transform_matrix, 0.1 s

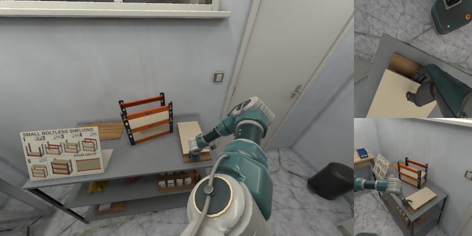R 263 -613 48, 34 -79 -50, -27 43 -86, 25, tips 15 27 124, 21 67 126, 4 67 125, -13 68 122, -28 69 109. Base. Head -58 36. Camera 97 -81 733, 42 -68 -60, -85 -53 0
matrix: -0.899 -0.272 0.344 0.263 -0.433 0.428 -0.793 -0.613 0.069 -0.862 -0.502 0.048; gripper: 0.025; thumb: 0.015 0.027 0.124; index: 0.021 0.067 0.126; middle: 0.004 0.067 0.125; ring: -0.013 0.068 0.122; little: -0.028 0.069 0.109
base: 0.000 0.000 0.000
head: -1.015 0.635

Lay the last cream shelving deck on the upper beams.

matrix: -0.898 -0.272 0.345 0.273 -0.434 0.427 -0.793 -0.624 0.068 -0.862 -0.502 0.047; ring: -0.013 0.067 0.122; little: -0.028 0.070 0.109
head: -1.016 0.635
